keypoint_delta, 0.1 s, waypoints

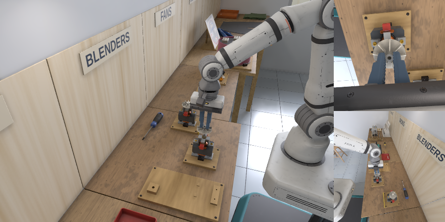R 141 529 721, 0 100 0, -95 0 32, 12. Camera 695, 0 55 84, 100 0 0

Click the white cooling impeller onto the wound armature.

R501506501489500502512500495
